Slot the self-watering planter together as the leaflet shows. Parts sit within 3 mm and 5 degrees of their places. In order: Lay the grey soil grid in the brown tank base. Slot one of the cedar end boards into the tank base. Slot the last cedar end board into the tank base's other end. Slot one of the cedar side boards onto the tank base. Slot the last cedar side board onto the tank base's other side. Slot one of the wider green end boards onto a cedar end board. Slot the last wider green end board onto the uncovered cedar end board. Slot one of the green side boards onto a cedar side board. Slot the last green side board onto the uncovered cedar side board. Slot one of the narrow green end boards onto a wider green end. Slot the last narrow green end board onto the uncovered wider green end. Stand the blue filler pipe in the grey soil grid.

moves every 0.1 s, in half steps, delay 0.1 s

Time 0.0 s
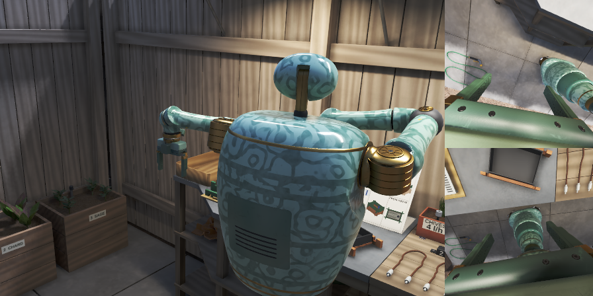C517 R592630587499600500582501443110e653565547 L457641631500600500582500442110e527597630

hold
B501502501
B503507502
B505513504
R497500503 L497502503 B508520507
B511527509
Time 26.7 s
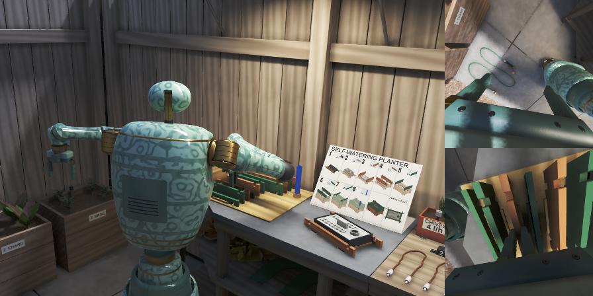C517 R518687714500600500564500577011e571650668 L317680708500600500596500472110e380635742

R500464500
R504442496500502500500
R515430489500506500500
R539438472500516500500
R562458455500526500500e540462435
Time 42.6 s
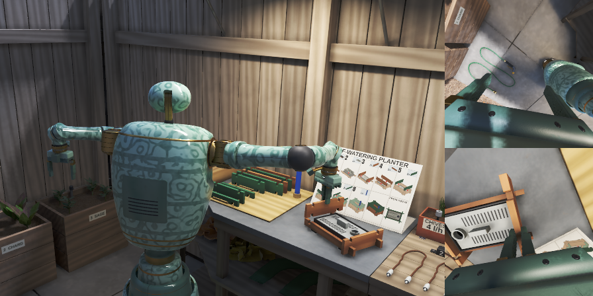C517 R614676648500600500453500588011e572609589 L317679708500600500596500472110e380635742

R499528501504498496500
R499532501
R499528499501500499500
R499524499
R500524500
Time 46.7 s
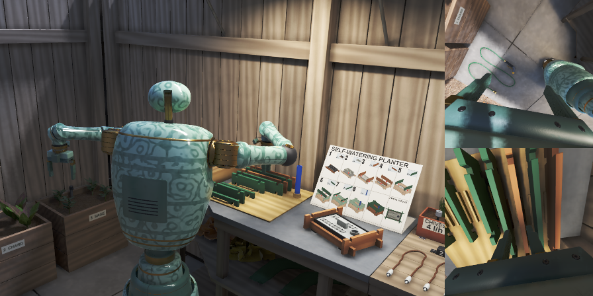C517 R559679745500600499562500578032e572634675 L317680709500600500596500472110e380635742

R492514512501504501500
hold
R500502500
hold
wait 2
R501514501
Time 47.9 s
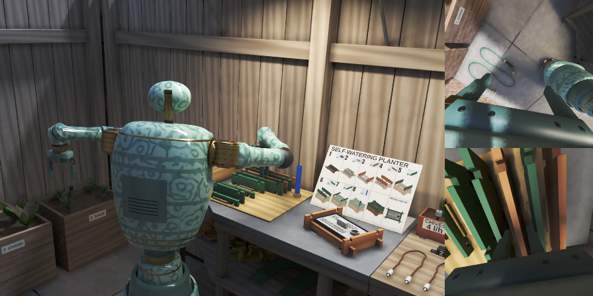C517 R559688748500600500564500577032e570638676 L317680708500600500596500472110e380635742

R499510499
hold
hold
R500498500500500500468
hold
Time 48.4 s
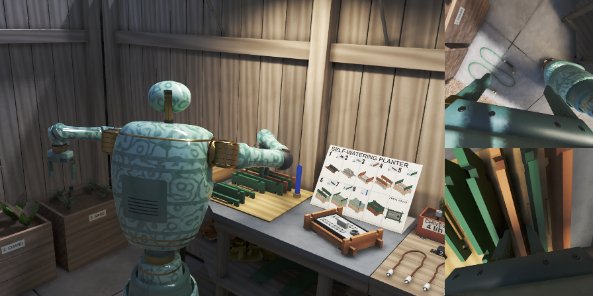C517 R559690748500600500564500577032e570639676 L317680708500600500596500472110e380635742

hold
hold
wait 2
R500482500
R500462500
R500432500
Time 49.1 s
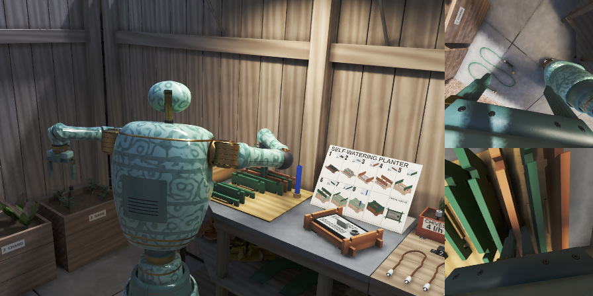C517 R559686748500600500564500577011e571637676 L318680708500600500596500472110e380635742

R500414497
R502414485
R504432466500502500500
R509460437500506500500
R513482408500508500500
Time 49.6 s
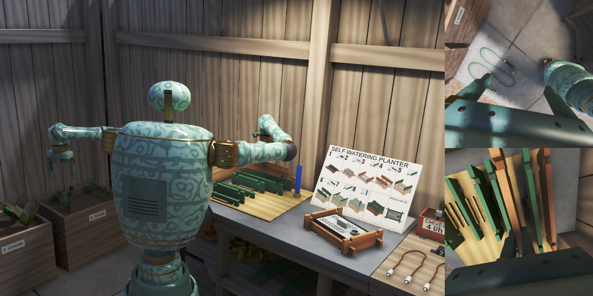C517 R560669741500600501566499576011e576628671 L317680709500600500596500472110e380635742

R515496390499508501500
R518498382499508501500
R520498383499508501500
R524498385499508501500
R528500386499508501500
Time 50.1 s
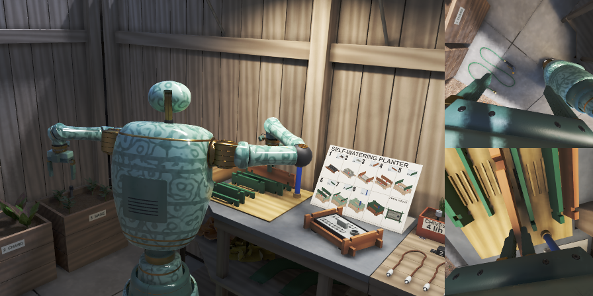C517 R564668712500600501571499571011e585625643 L317680708500600500596500472110e380635742

R534500387497508500500
R539498387497508500500
R543498388499510501500
R550498393499510501500
R557498397499508501500
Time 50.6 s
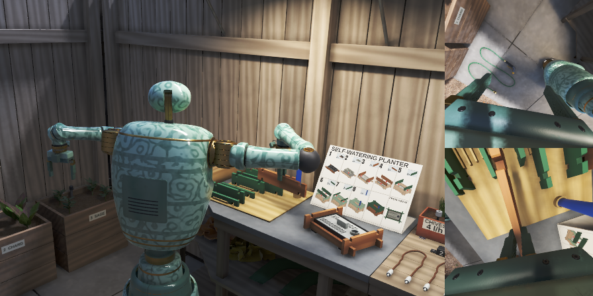C517 R575668684500600501576500565011e583618612 L317679708500600500596500472110e380635742

R564498402497508500500
R571498406499510499500e461486411
R578498414499510499500e464496429
R583498419500510500500
R586500425500508500500
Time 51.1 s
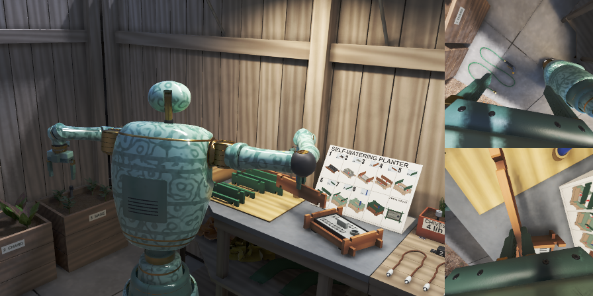C517 R594667661499600500581500559011e573615591 L317679708500600500596500472110e380635742

R592500428499508499500
R596498433499508499500e492506488
R598498438499508499500e501510501
R600498443499508499500e507512510
R600500445500508497500e515512519
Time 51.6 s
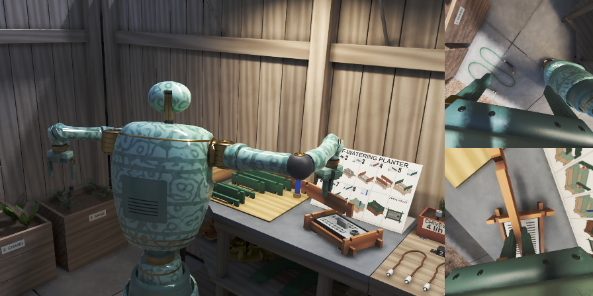C517 R618667643499600500585501553011e572616588 L317679708500600500596500472110e379635742

R601502450500508497500e519510529
R594502454499508499500e526510539
R575508466499506499500
R553514478500504497500
R529518487
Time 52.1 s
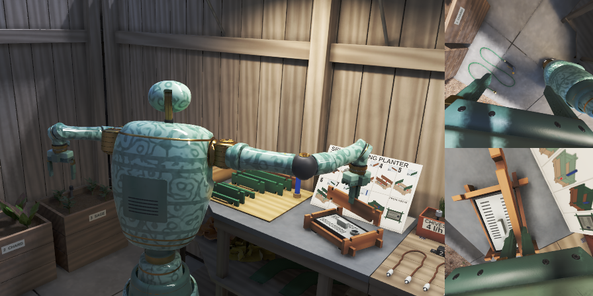C517 R639670632499600501588500547011e577619596 L318679708500600500596500472110e380635741

R516512496
R506506500499500499500
hold
R500498500
hold
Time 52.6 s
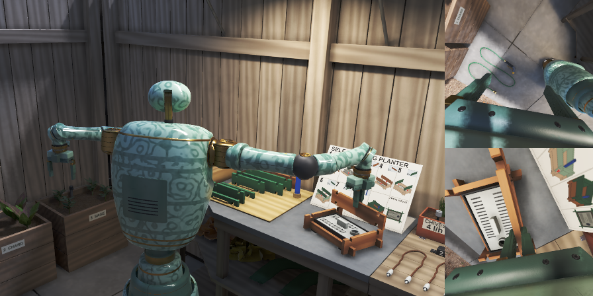C517 R642671631500600500588500547011e577619597 L317679708500600500596500472110e380635741

hold
R500500500
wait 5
R499498501
hold
hold
hold
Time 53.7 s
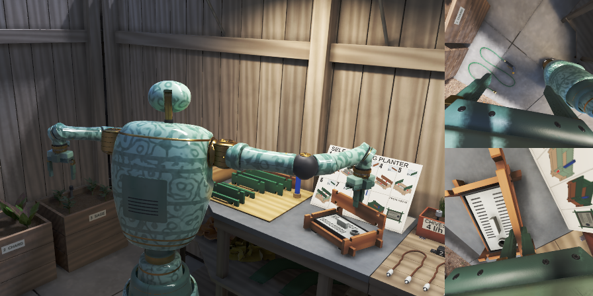C517 R641672632500600500588500547011e577619597 L317679708500600500596500472110e380635741

R500512500
R500524500499500499500
R500530500
R500526500
R500522500
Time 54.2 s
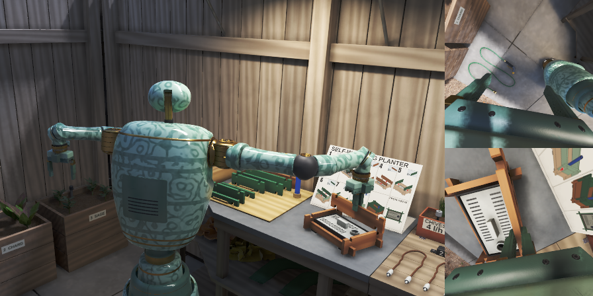C517 R642677632501600499588500547011e578619597 L318679708500600500596500472110e380635741

R500520500
R499518499
R499518499
R500526497
R501530499
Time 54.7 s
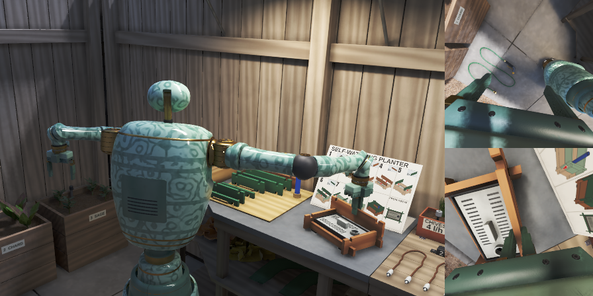C517 R642680632502600500588499547012e578620597 L317680708500600500596500472110e380635741

R501526499
hold
hold
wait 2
R500498500
R500484500500500500500
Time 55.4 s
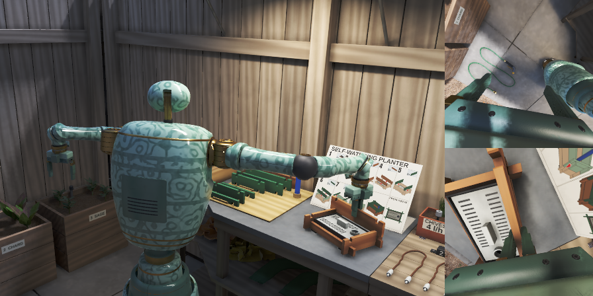C517 R642682632501600499588499547012e578620598 L317680708500600500596500472110e380635741

R500470500
R497458500
R499456499
R500460500
R500470500e503504503
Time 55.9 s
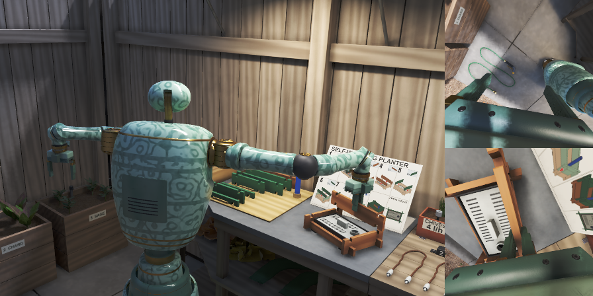C517 R641674632501600499588499547012e577618597 L317679708500600500596500472110e380635741

R500478500
R500488500
hold
hold
hold
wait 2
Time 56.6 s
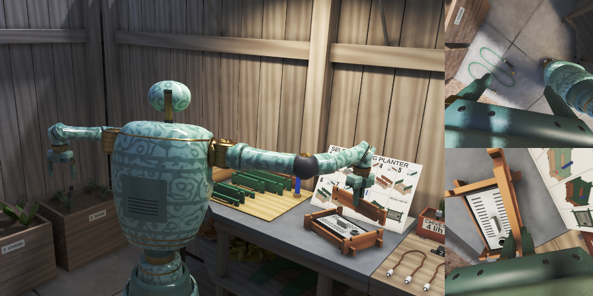C517 R642670632501600499588499547012e577619597 L317679708500600500596500472110e380635741

hold
R500512497
R500528497
R502536496
R502536496
R500532497
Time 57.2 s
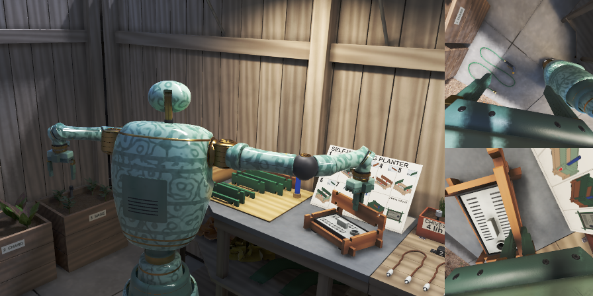C517 R642677632501600499588499547012e577620597 L318679708500600500596500472110e380635741

R500528497
R500522500
R500520500
R500518500
R499518499
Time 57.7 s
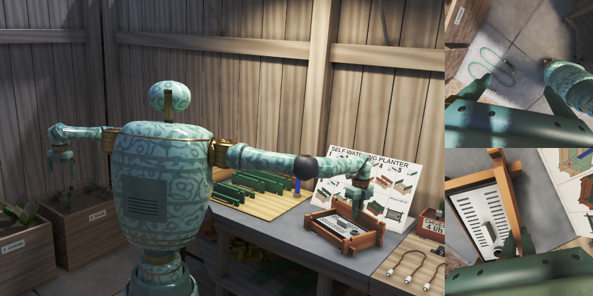C517 R642684632501600499588499547012e578620598 L317679708500600500596500472110e380635741

R499516499
R500516500
R500510500
hold
hold
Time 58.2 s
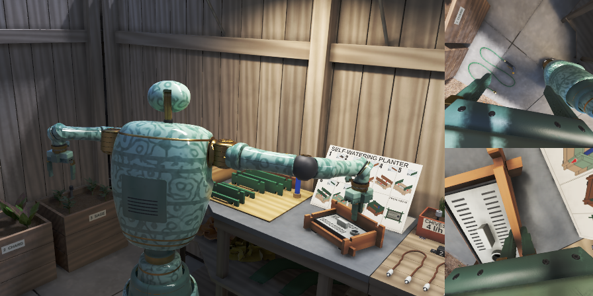C517 R642686631501600500588499547012e578621598 L317680708500600500596500472110e380635741

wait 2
R500504500500500500510
R499498499
R499480499
R499458499
R494440503
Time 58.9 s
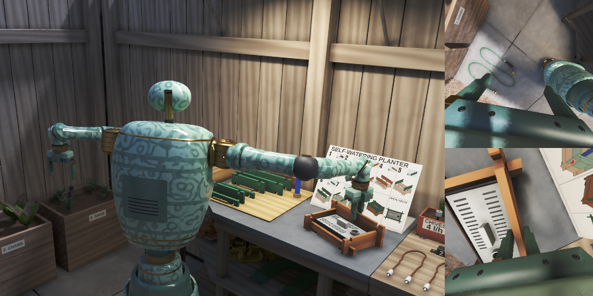C517 R642682631501600500588499547022e577620597 L317679708500600500596500472110e380635741

R484432507500500500510
R458448517500498500500e487496474
R433472527500496500500
R412490541501494501500
R401498546500494503500
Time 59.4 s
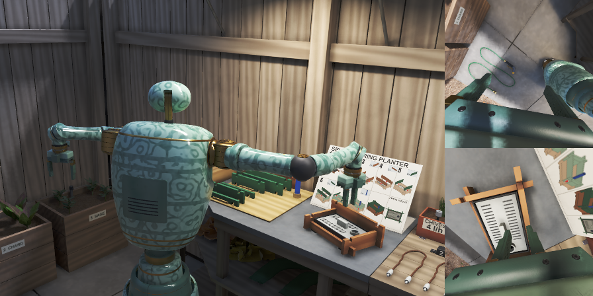C517 R629671637502600500587498549032e573618590 L317679708500600500596500472110e380635742

R396502550500492503500e481492474
R395504552501492501500e486494483
R398504554501492501500e492498488
R399504556500494503500
R402506562500492503500
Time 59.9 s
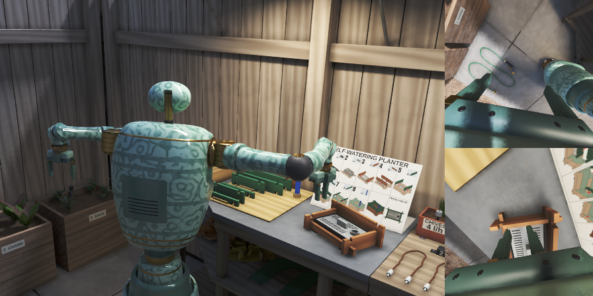C517 R603672651502600500584499555032e570616586 L317679708500600500596500472110e380635742

R406508569501492501500
R410506573501492501500e527504543
R414506578500492503500e535512555
R422506584500492503500
R430506590501492501500
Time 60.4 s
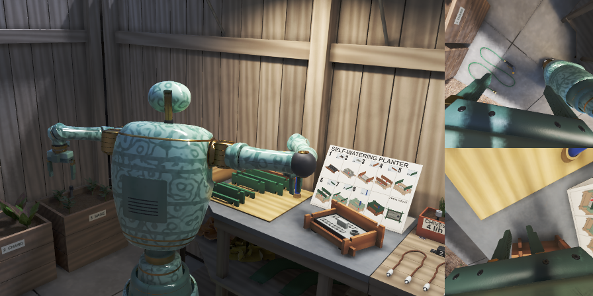C517 R580674670501600499580499560032e578616598 L317679708500600500596500472110e380635742

R440506597501492501500
R446506603501490501500
R458506605501490501500
R467506608501492501500
R476506610501492499500
